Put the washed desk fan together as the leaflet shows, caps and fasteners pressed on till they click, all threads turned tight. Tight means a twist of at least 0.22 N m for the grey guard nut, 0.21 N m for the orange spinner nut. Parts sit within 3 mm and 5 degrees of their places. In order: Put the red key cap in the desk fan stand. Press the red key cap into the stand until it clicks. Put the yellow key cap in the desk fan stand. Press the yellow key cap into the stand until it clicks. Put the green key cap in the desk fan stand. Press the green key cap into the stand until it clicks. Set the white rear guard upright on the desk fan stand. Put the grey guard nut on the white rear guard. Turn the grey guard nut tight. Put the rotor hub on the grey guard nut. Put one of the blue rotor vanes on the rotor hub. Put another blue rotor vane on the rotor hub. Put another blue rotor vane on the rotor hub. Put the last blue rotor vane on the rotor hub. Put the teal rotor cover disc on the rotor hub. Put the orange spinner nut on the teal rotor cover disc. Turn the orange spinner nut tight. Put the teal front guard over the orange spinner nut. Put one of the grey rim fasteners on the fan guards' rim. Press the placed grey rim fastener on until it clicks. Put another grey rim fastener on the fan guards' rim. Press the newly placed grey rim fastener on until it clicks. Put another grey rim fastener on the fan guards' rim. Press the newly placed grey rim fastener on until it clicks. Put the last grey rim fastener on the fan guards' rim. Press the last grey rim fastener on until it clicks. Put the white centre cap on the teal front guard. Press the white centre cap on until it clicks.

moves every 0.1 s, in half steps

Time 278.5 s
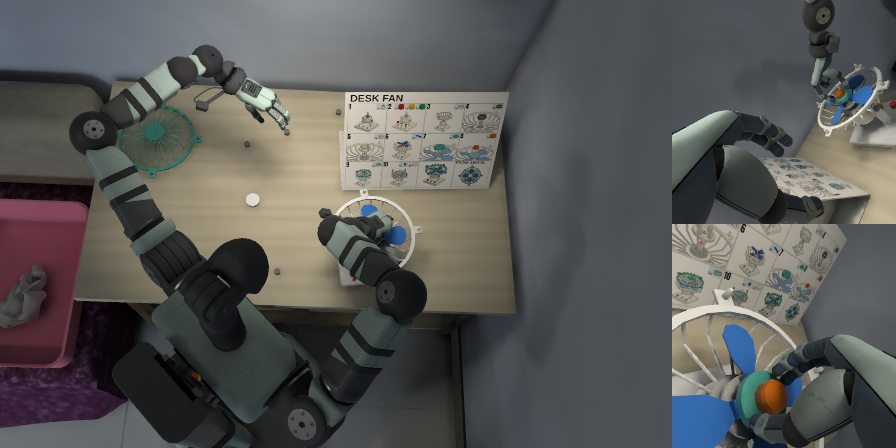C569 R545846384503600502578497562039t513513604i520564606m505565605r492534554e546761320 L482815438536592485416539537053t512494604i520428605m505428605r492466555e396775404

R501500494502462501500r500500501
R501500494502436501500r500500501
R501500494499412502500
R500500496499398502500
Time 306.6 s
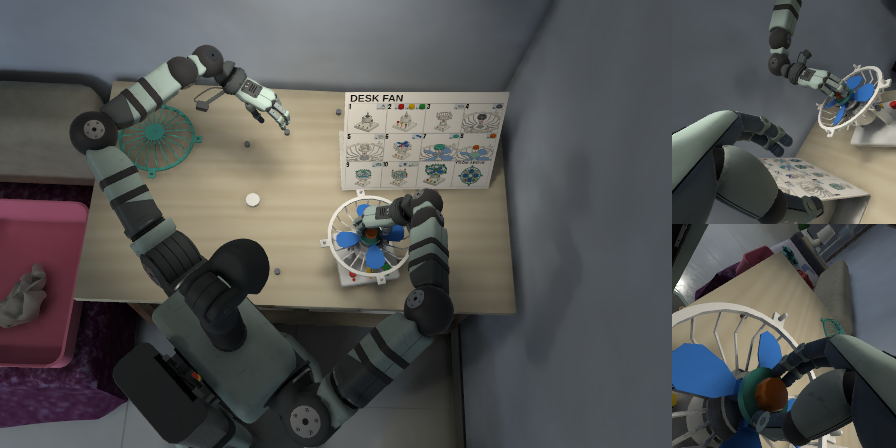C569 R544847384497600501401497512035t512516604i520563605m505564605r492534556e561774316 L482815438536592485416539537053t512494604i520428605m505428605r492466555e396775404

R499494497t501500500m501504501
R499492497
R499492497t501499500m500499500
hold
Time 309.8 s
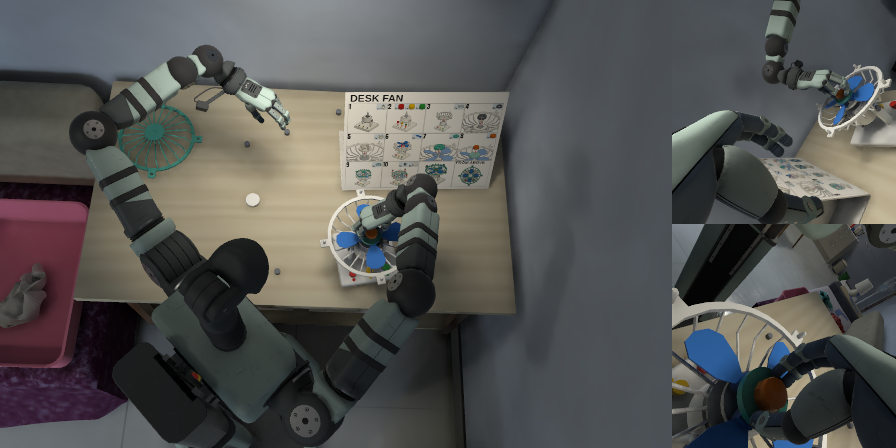C569 R544847384499600500403499477035t512515605i520563605m505562605r492534556e553775325 L482815438536592485416539537053t512494604i520428605m505428605r492466555e396775404

R500498496499500502500t500499500i501501500m500503501
R502492497499500506500i501502500m501504501
R502492497
Ri500501500m500501500
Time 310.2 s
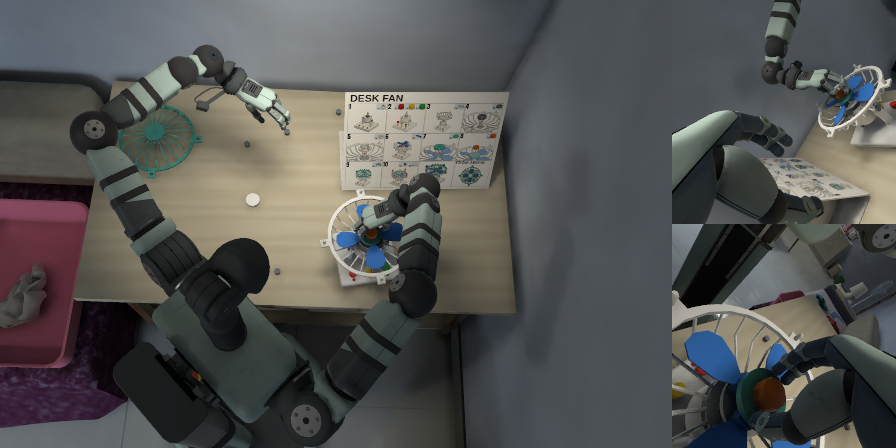C569 R544846384497600499403496478038t512514605i520565605m506566606r492534556e554776325 L482815438536592485416539537053t512494604i520428605m505428605r492466555e396775404

Rm500499500
hold
hold
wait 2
R499498497500502500500t500502500i500498500m500497500
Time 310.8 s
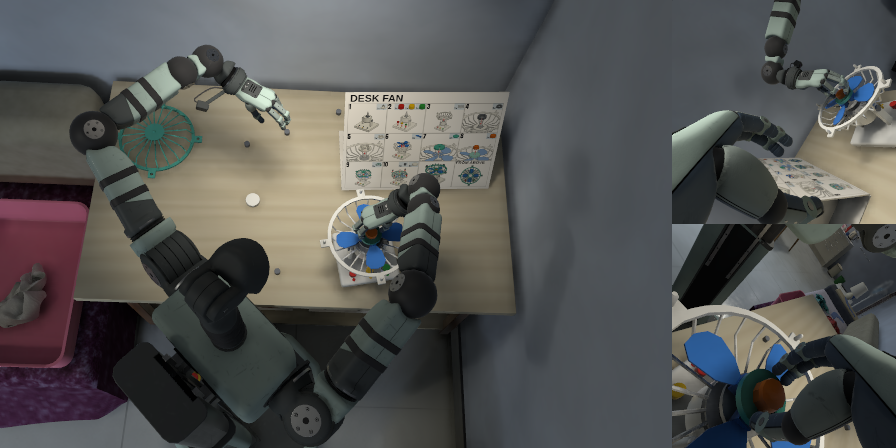C569 R544846384497600499403497478038t512514605i520565605m506565606r492534556e554776324 L482815438536592485416539537053t512494604i520428605m505428605r492466555e396775404

Rt500505500i500495500m500494500
hold
Rt500505500i500495500m500494500
Rt500505500i500495500m500494500
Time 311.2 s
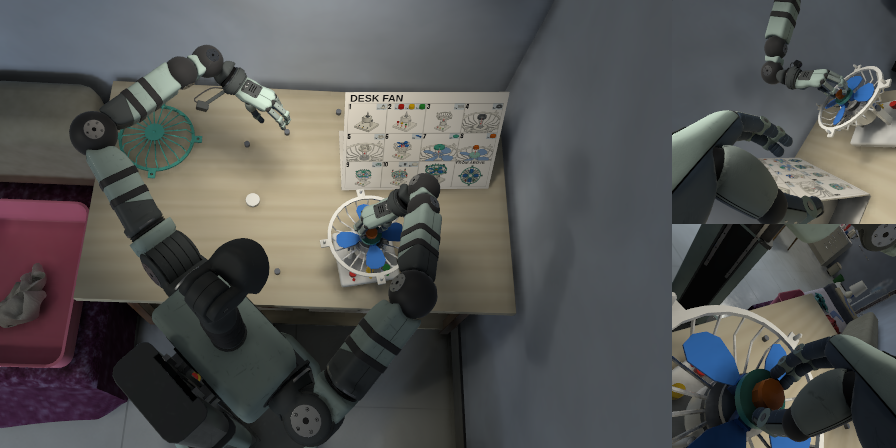C569 R544846384497600499402497478029t512518605i520560605m506559606r492534556e554776324 L482815438536592485416539537053t512494604i520428605m505428605r492466555e396775404

Rt500505500i500495500m500496500
Rt500499500i500495500m500499499
R500500496t501511497i499496499m499493497r500500499
R500500496t502522493i498491497m499488495r500500497
Rt503524492i498491497m499488495
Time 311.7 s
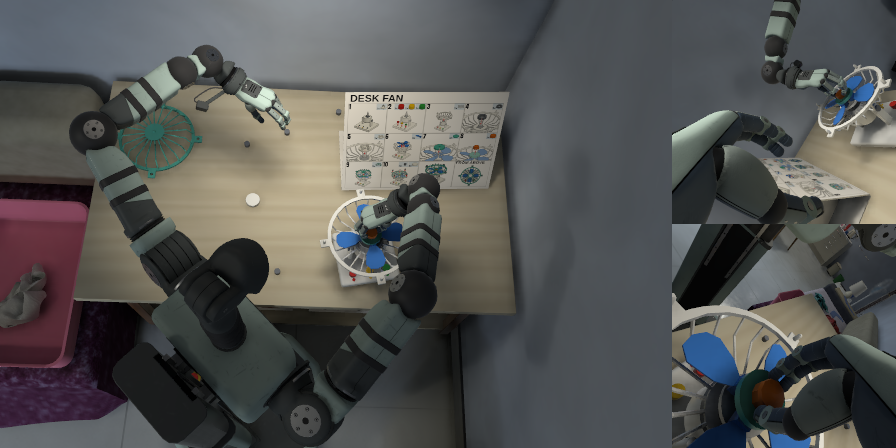C569 R544846384497600499402497478023t512521604i520556605m505556605r492534554e554776324 L482815438536592485416539537053t512494604i520428605m505428605r492466555e396775404

R499500497500502500500t503521493m500489496
R499500497500506500500i499490497m500488495r500500498
R498500496500510500500m500488496r500500498
R499502494500518500500t503522493m499487495r500500498
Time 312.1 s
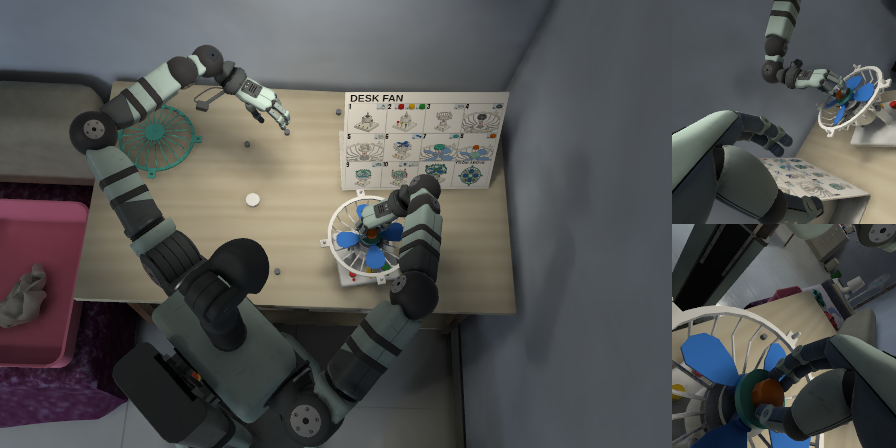C569 R544846384497600499402497482022t512522604i521556605m506556605r492534552e555776323 L482815438536592485416539537053t512494604i520428605m505428605r492466555e396775404

R499502494502526501500i498490497r500500498
R499502494500530500500t504525491i498489496m499486494r500500498
R499502494500530500500t504528489i497488496m500485494r500500498
R499502497500530500500t505529489i498487496r500501498
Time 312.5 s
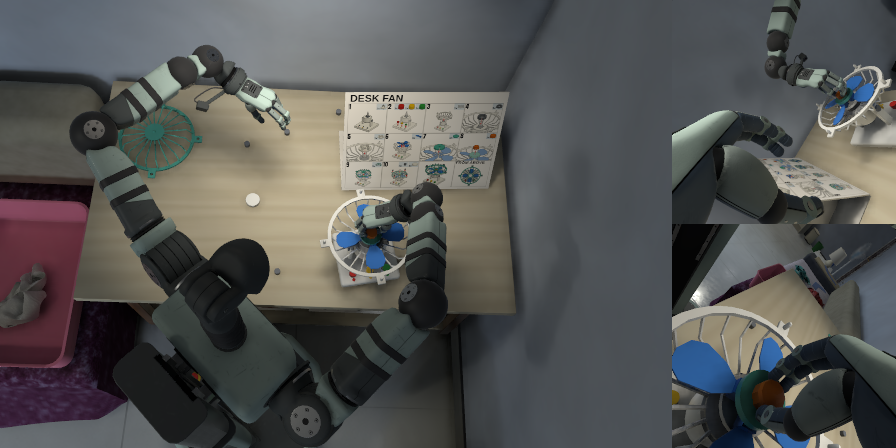C569 R544846384497600500400497502021t511522604i520555605m505556605r492534549e559774318 L482815438536592485416539537053t512494604i520428605m505428605r492466555e396775404

R499502497500532500500e524506477
R499504497500532500500m499484493
R499504494500530500500
R499504497500530500500t508529488i497488496r500501499
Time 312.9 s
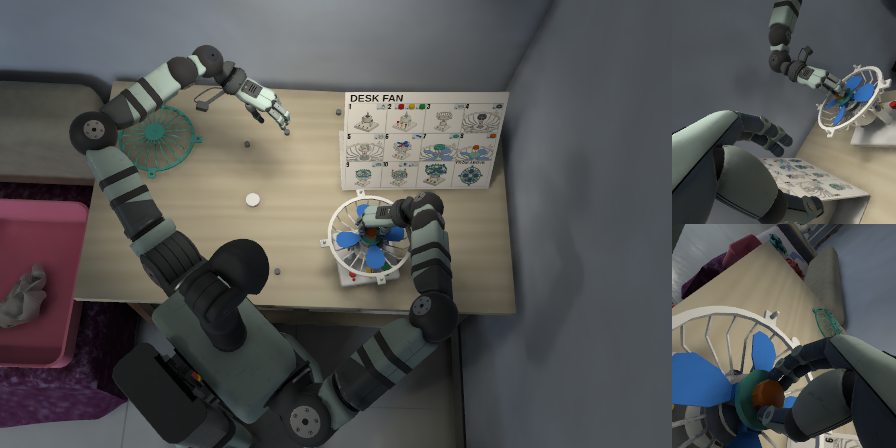C569 R544846384497600501403497524021t509522604i521554605m506556606r492535548e563774313 L482815438536592485416539537053t512494604i520428605m505428605r492466555e396775404

R499504497500530500500
R499504497500530500500
R498504496500530500500
R498504496500532500500
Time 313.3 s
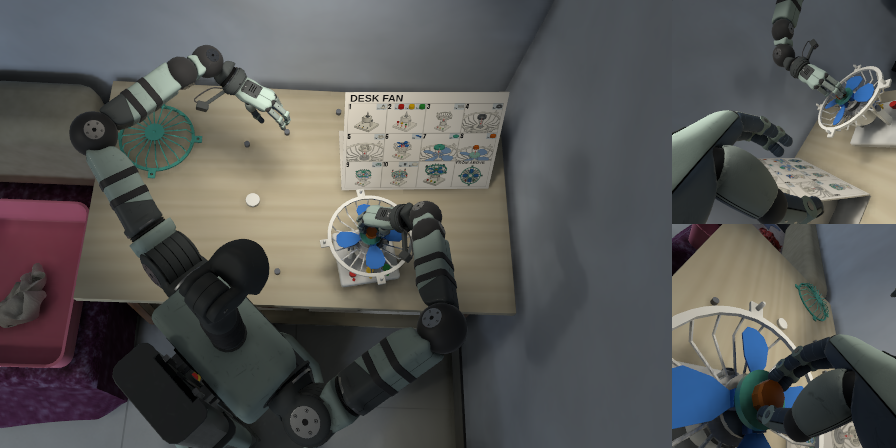C569 R544846384497600502410497544021t510522604i520555605m507556606r492536547e567773308 L482815438536592485416539537053t512494604i520428605m505428605r492466555e396775404

R499504497500532500500
R499504497499530502500t509529488
R499504497500530500500
R498504496500530500500
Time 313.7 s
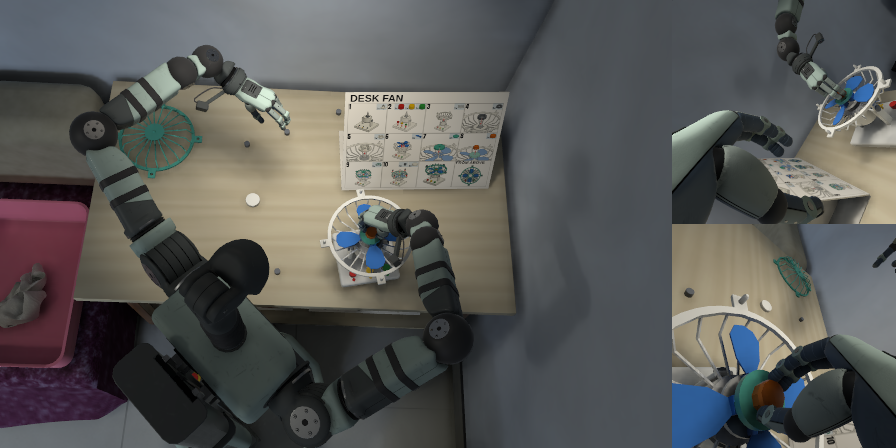C569 R544846384498600502422497563021t510522604i520555605m507556605r492536547e569773303 L482815438536592485416539537053t512494604i520428605m505428605r492466555e396775404

R498504496500532500500
R498504496500532500500
R498504496500530500500
R498504496500530500500t510529488
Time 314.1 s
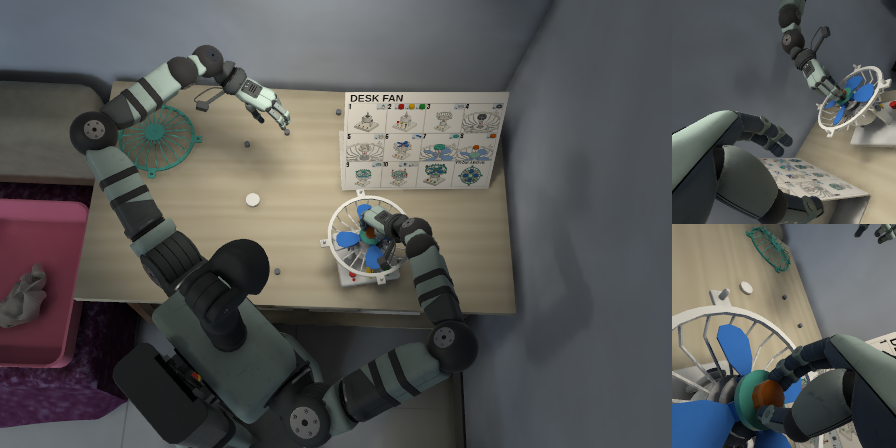C569 R544846384498600503438497578021t510522604i520555605m507556605r492536547e570772299 L482815438536592485416539537053t512494604i520428605m505428605r492466555e396775404

R498504496500532500500e508506491
R499504497500532500500
R499504497499530502500
R498504496500530500500
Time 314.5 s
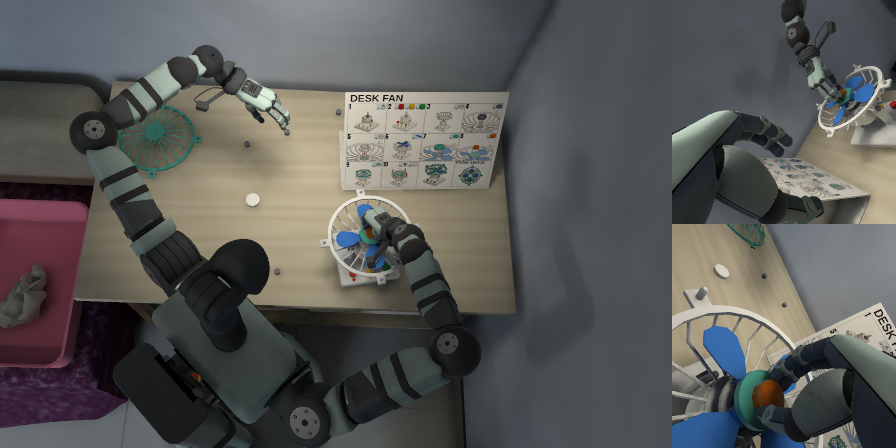C569 R544846384499600503456497590021t511522604i520555605m507556606r492536547e571772297 L482815438536592485416539537053t512494604i520428605m505428605r492466555e396774404

R498504496500530500500
R498504496500524500500
R499504497500516500500
R499504497500512500500t511530488m498483493
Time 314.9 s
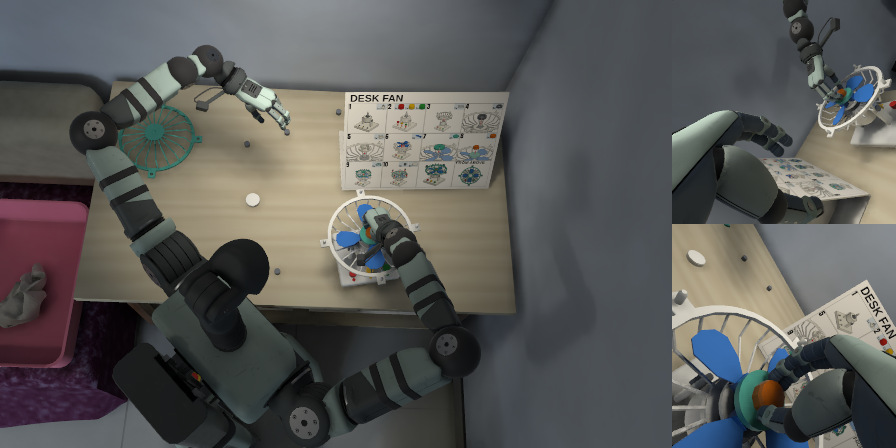C569 R544846384499600503472496596021t510522604i520555605m507556606r492536547e571771297 L482815438536592485416539537053t512494604i520428605m505428605r492466555e396774404

R498504496500512500500
R499504497500512500500
R499504497500510500500
R499504497500510500500
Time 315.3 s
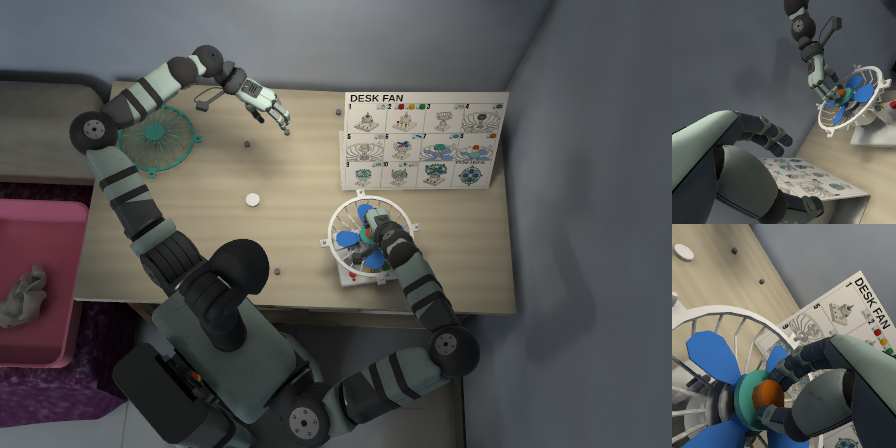C569 R544846384500600504478496597021t510522604i520555605m506556606r492536547e570770297 L482815438536592485416539537053t512494604i520428605m505428605r492466555e396774404

R497504498499512502500
R497504498499512502500t512530488
R499504497500512500500
R499504497500512500500
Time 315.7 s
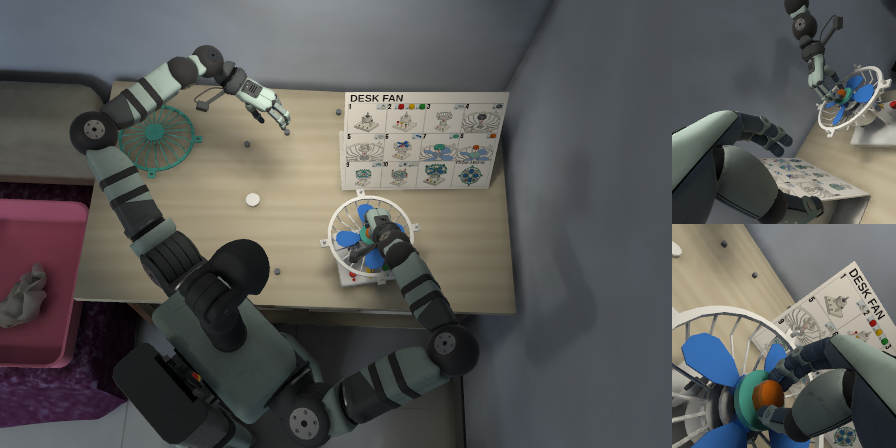C569 R544846384499600504486496599021t510522604i520555605m506556606r492536547e570769298 L482815438536592485416539537053t512494604i520428605m505428605r492466555e396774404

R499504497500512500500
R499504497500512500500t514530488
R499504497500512500500
R498504499500510500500
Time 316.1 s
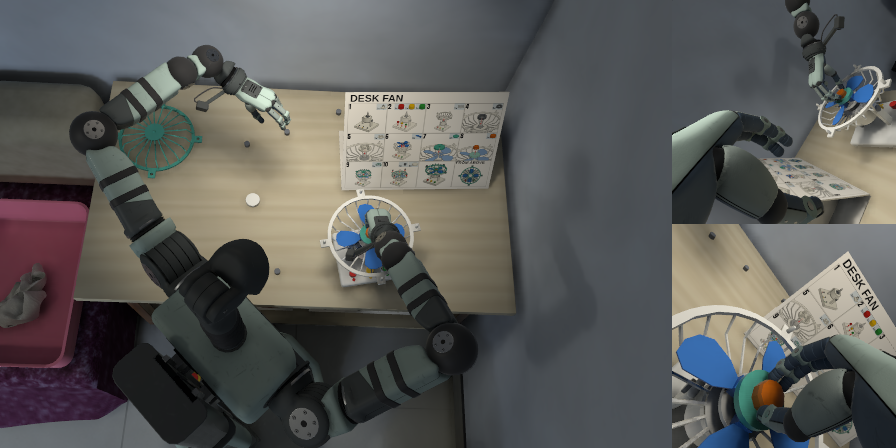C569 R544846384500600504493496600021t511522604i520555605m506556606r492536547e569768298 L482815438536592485416539537053t512494604i520428605m505428605r492466555e396774404

R497504498500510500500
R497504498500512500500
R498504499500512500500
R499504497498512499500
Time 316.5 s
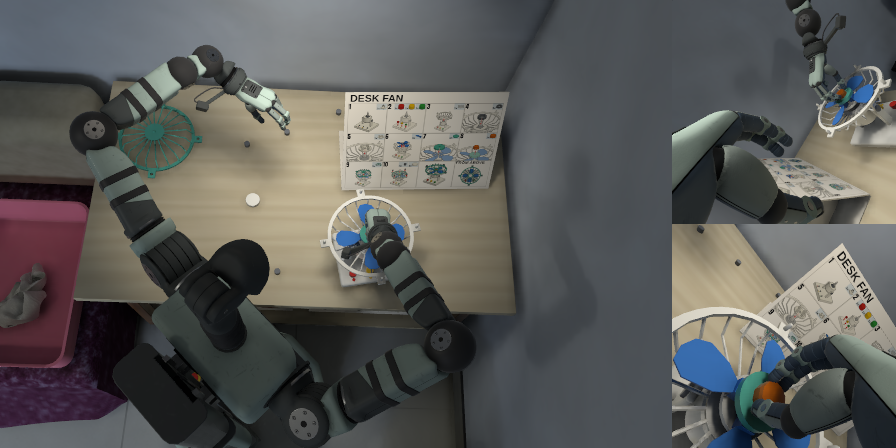C569 R543846384500600504500496600015t522526603i520553604m506556606r492536547e568768299 L482815438536592485416539537053t512494604i520428605m505428605r492466555e396774404

R505504496498512499500t499523490i498489496m499483492
R504502493500512500500t491510496i499492498m499488495
R501500491500512500500r500501500
R498500492500510500500i500492497
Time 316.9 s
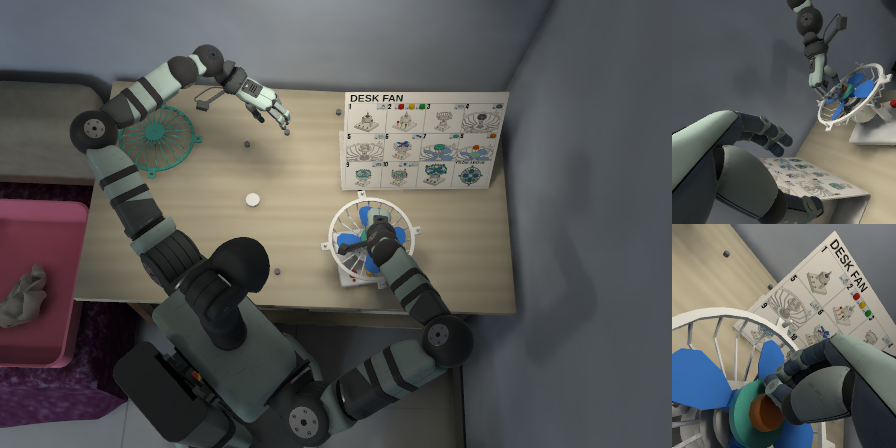C569 R544846385500600504509496600000t523543598i518547603m504543601r492536547e567767301 L482815438536592485416539537053t512494604i520428605m505428605r492466555e396774404

Rt494510496i500490497m500493498
Rt494511495i499490496m500492498
R499498497500500500500i498489496m500492497
Rt495512494i498487495m499492496
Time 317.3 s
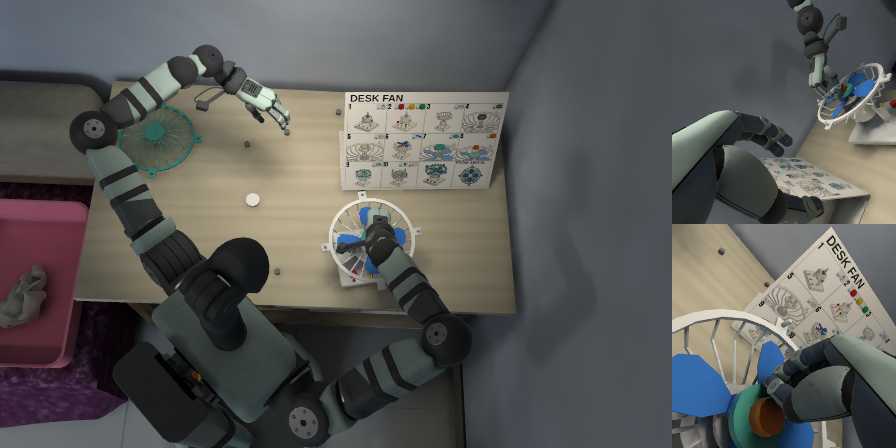C569 R544846385500600504511496599000t521544599i518548604m505540602r492537547e566766301 L482815438536592485416539537053t512494604i520428605m505428605r492466555e396774404

Rt495511494m499493497
R500502493t495511493i499488495
Ri498488495
Rt495509494i498489496m502495498r500500499
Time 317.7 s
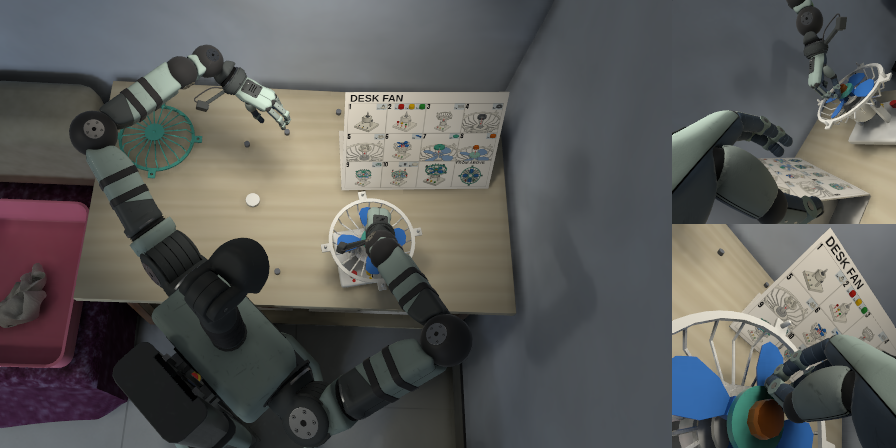C569 R544846385500600505511495599000t521544599i518548605m503538601r492537547e566766301 L482815438536592485416539537053t512494604i520428605m505428605r492466555e396774404

R499502494t495501498i500493498m502499500r499501498
R499502497t494493501i501497500m501502501
R498502499t493487503i502501501m500505502
R497504501i501502501r500499501
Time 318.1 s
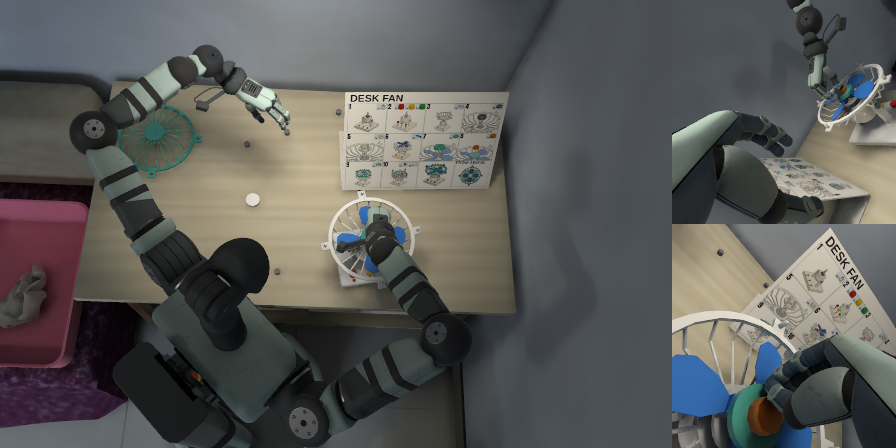C569 R544846386500600505511495599000t518540598i519548606m505542603r491537546e566766302 L482815438536592485416539537053t512494604i520428605m505428605r492466555e396774404

R499504502t496497501i500497499m500499499r501498503
R502504501t499508497i498491496m500493496
R502504501t500515493i498487494m499489494r500500502
R502504501r500501500
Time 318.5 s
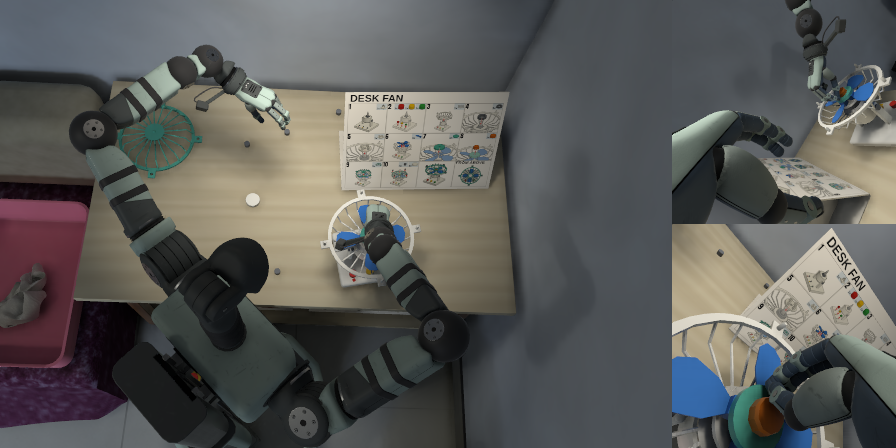C569 R543846387500600504511496599000t515542598i519546605m506542603r492535548e566767303 L482815438536592485416539537053t512494604i520428605m505428605r492466555e396774404

R500502500t501513494r500501499
R500502500i498489495
R500502500r500500499
R500502500i498488495
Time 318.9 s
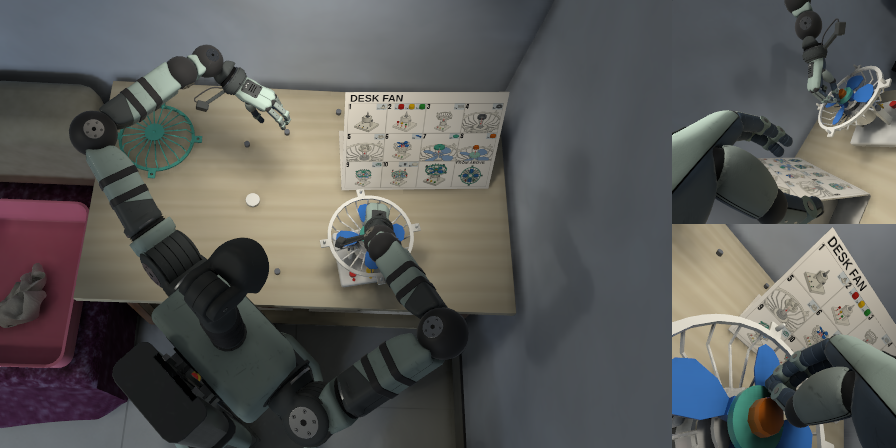C569 R543847388500600504511496599000t515543598i519547605m506541603r492536547e565767304 L482815438536592485416539537053t512494604i520428605m505428605r492466555e396774404

R500496500t501513494i498487494
R499490502
R500482500t500507497i499491496m499497498r500500501
R501476498t498489503i501504500m500510502r500499504
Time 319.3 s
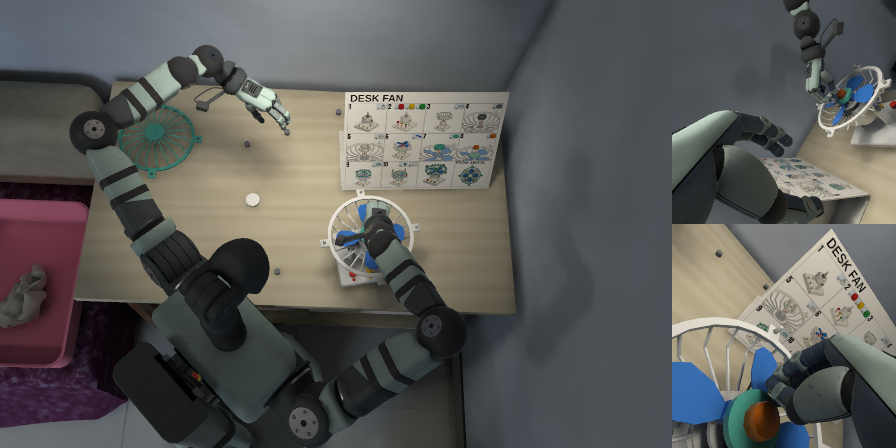C569 R543845389500600504511496599000t515544599i519547605m505539602r492536547e564766305 L482815438536592485416539537053t512494604i520428605m505428605r492466555e396774404

R501480494t497472505i501517501m501521504
R502490489t497468505i502518501m501521503r500498506
R501496487i500515501m500519502r500499505
R502498485r500499504
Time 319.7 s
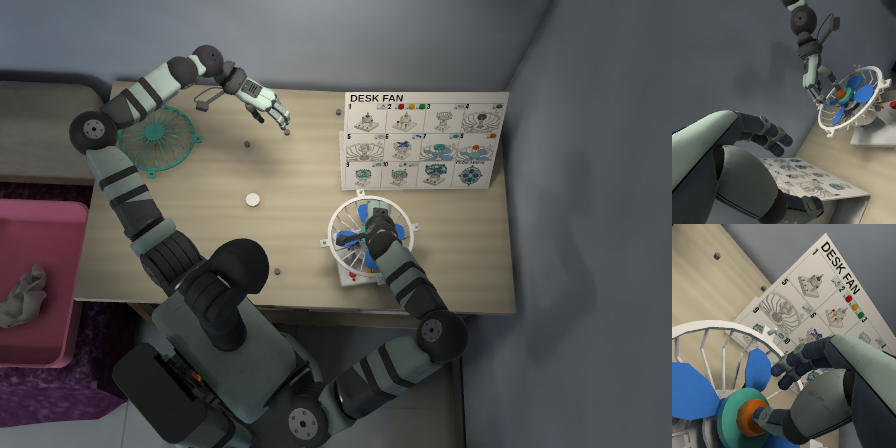C569 R544843388500600504511496599035t512515604i521565606m506561605r492534554e565765303 L482815438536592485416539537053t512494604i520428605m505428605r492466555e396774404

R503498483t500496500i499502500
R503498483t501500500i500500499
R502498485t500501500
R501498487
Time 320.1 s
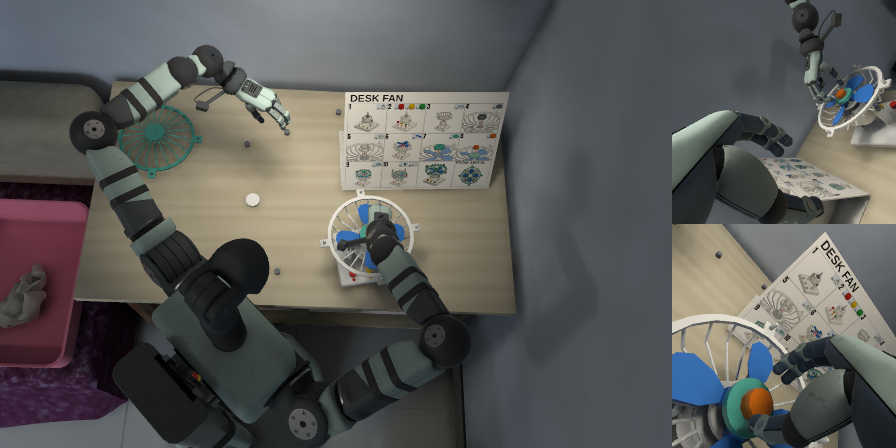C569 R544842385500600504511496599042t513512604i520566605m506566606r492534555e565764300 L482815438536592485416539537053t512494604i520428605m505428605r492466555e396774404

R501498487
hold
R501500494
hold
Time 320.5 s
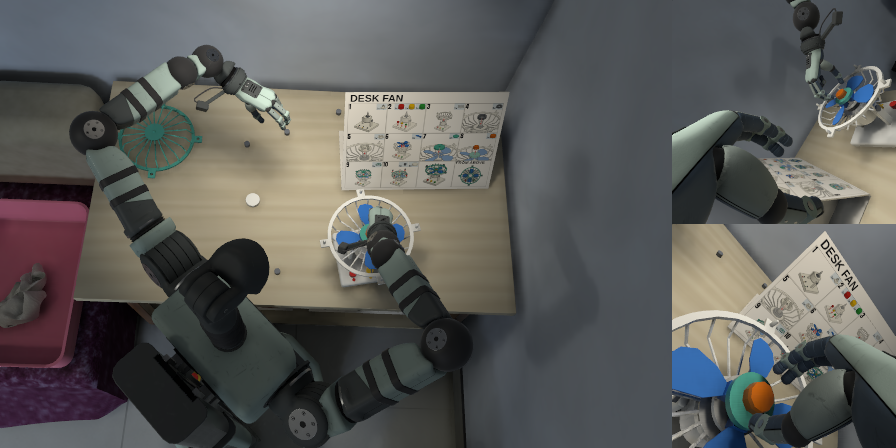C569 R544842383500600504511496599041t512513604i520566605m506566606r492534555e566764299 L482815438536592485416539537053t512494604i520428605m505428605r492466555e396774404

hold
R499498497i500499500m500498499 L528506482495502504500t500499500i500501500
Rt500502500 L557514465490502505500t500495500i500505500m500504500
Rt501509500i499496500m500495499r500500499 L581520453484502507500i500505500m500505500
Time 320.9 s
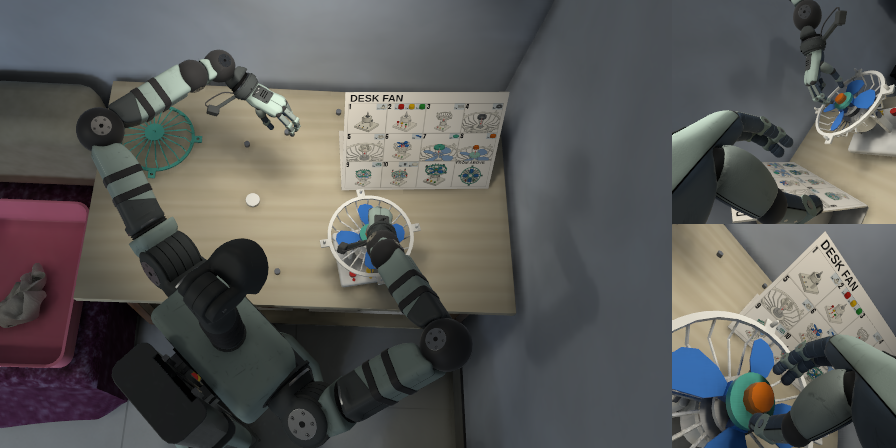C569 R544842383500600504511496599039t512514604i520566605m506565605r492534555e566764299 L490817434533592479415538536048t512491604i520431605m505430605r492466555e399774406

Rt500502500i500499500m500499500r500501500 L590522450483504508500t500495500i500505500m500505500
Rt500499500r500500501 L595524446482504510500t500495500i500505500m500505500
Rr500500501 L596524444480504509500i500505500m501505500
L595524446480504509500t500496500i500505500m501505500
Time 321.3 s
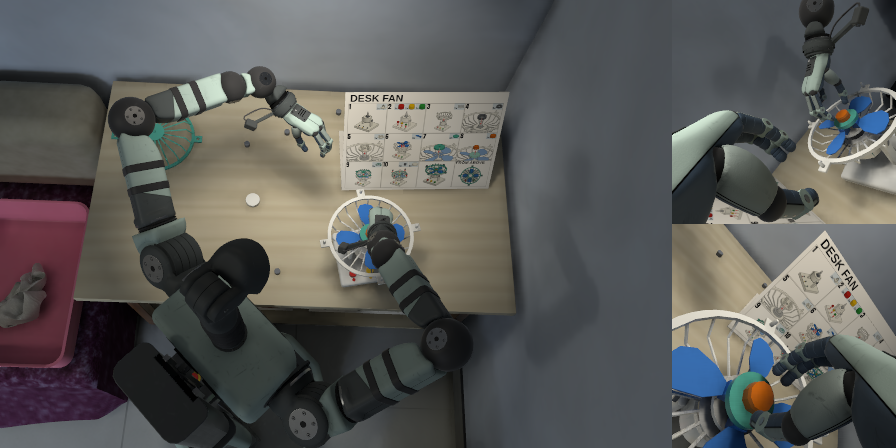C569 R545842383500600504511496599037t513515604i520565605m506564605r492534556e566764299 L507822424526591468413537534038t512486604i520436605m505435605r492466555e413774412

Rm500501500 L596526447480502509500t500496500i500505500m500505500
L596526447480502509500t500496500i500505500m500505500
L595524446481502507500t500496500i500505500m500505500
L595524446481504507500t500496500i500505500m500505500
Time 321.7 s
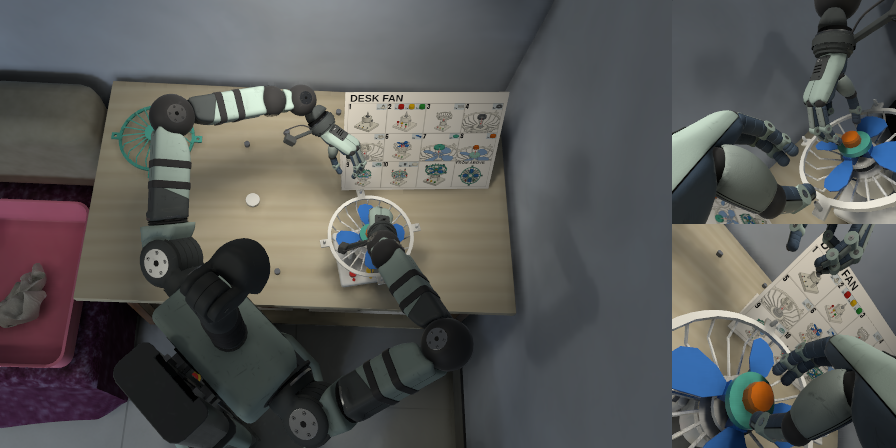C569 R545842384500600504511496599038t513514604i520565605m506565605r492534556e566764299 L530828412518586453412535531026t513482604i520443605m505442605r492466555e432777417

R497500498 L592528446483504508500t500496500i500505500m500505500
R496504500 L581532453487502506500t500496500i500505500m500505500
R498510499 L565536460491500504500t500496500i500505500m500505500
R499512497 L548536468t500496500i500505500m500506500
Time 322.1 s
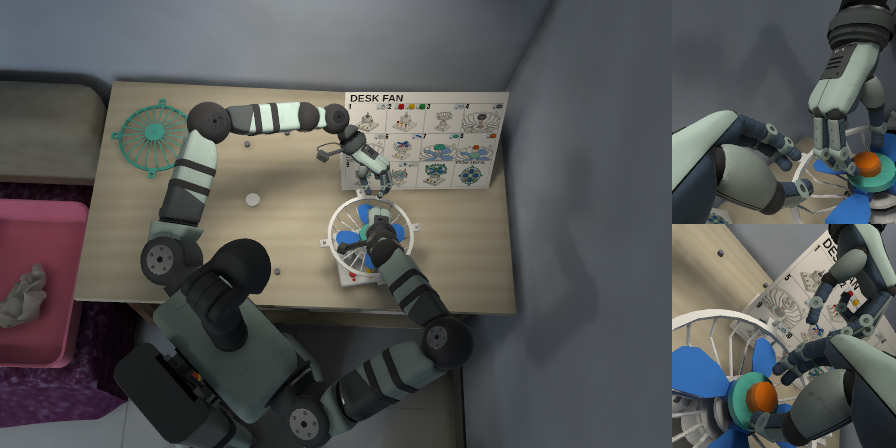C569 R544844384500600504511496599038t513514604i520565605m506565605r492534556e566764300 L546835402513582444410534529016t513477604i520449605m505448606r492466555e450784417

R499510497 L535536474t500496500i500505500m500506500
R499508497 L524528480t500496500i500505500m500506500
R499506497 L516518486t500495500i500505500m500506500
R499504497 L510510492t500495500i500506500m500505500
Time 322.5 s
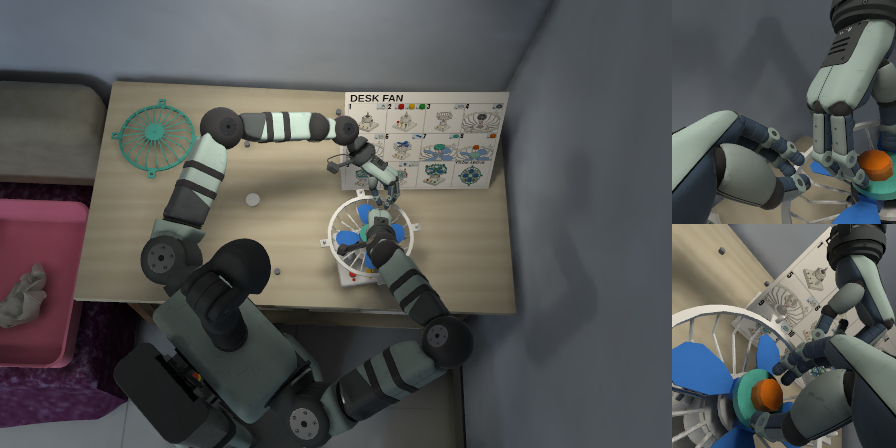C569 R544846384500600504511496599038t513514604i520565605m506565605r492534556e566766300 L551841399513582445410534529004t513472604i520455606m505456606r492466555e456787416

R498502499 L507508493t500495500
Lt500495500
Lt500495500
Lt500495500
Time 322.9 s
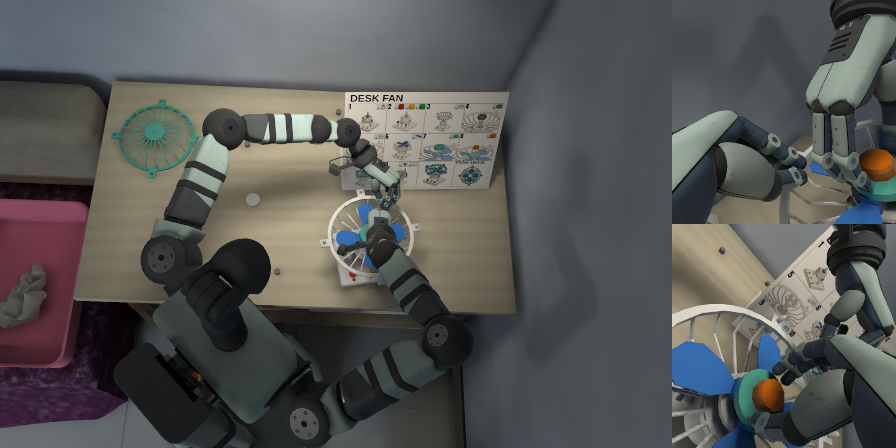C569 R544846384500600504511496599038t513514604i520565605m506565605r492534556e566766301 L551842399513582445410534529000t513467605i520458606m505458606r492466555e458788416

Lt500498499i499502499m500502499
Lt500494498i499503499m500503498r500500499
Lt500495498r500500498
L499498497t500496499r500500497
hold
L500498496r500499498
hold
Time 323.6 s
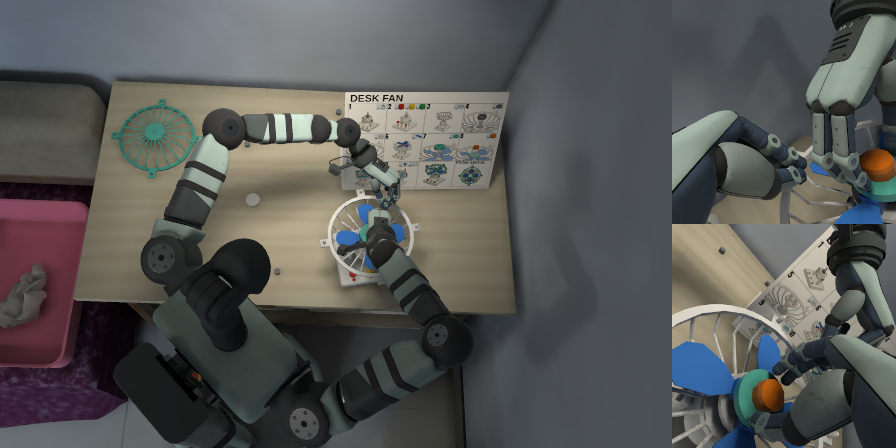C569 R544846384500600504511496599038t513514604i520565605m506565605r492534556e566766301 L551841399513582445410534529000t513466605i520459605m506459605r492466552e458788416

Lr500499499
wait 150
R498500496 L499504497
Rt500502500i500498500m500499500 L498508496
Rt500505500i500495500m500496500 L498512496
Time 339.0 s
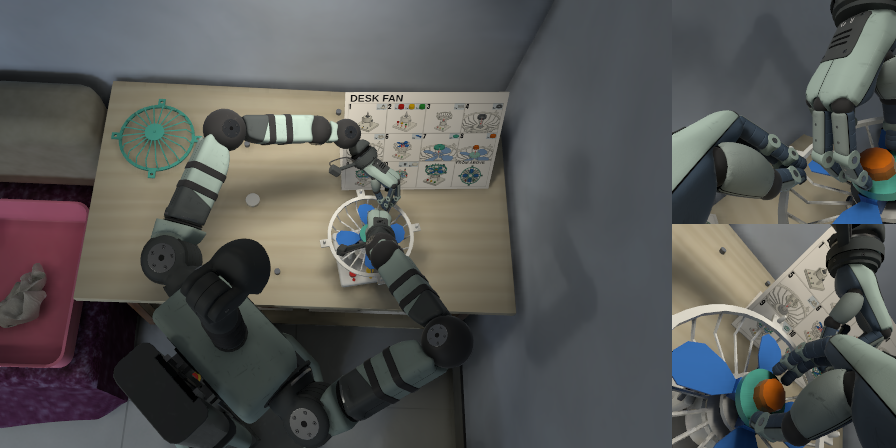C569 R544846384500600504511496599037t513514604i520565605m506565605r492534556e566766301 L552842398513582445410534529000t513466605i520459605m506459605r492465551e458788416

L498512496
R500500500500494500500t500504500i500495500m500496500 L499516494
R498500499500488500500t500504500i500495500m500496500 L500518493
R499500497500480500500i500495500m500496500 L500518493
